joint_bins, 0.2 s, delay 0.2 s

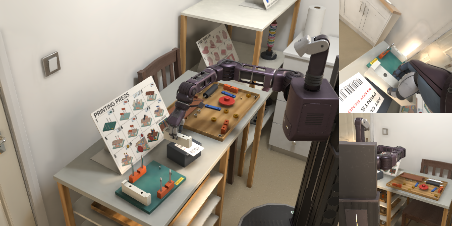R joints 91 27 -92 80 95 -52 -5, 581 -2 151, -1 0 -100, 55 83 -1, 19, tips 13 23 105, 20 55 105, 6 55 106, -8 36 47, -18 35 43. Torso joints 579. Base. Camera 573 1348 1153, 3 -84 -55, -100 -3 0

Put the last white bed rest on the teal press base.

117 102 129 90 126 132 116 12 128 128 128 128 128 128 128 128 128 128 128 128 128 128 128 128 128 128 128
